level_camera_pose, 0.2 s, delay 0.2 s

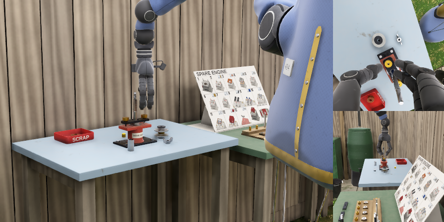R -82 371 2074, 1 100 -5, 18 -5 -98, 28, tips 0 -26 176, 15 25 178, -15 25 178. Base. Camera 1322, 0 19 98, 100 -1 0
R480593768501600495518495402028t500500500i500500500m500500500 B500500500

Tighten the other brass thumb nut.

R478574760502600496550495414028t500500499
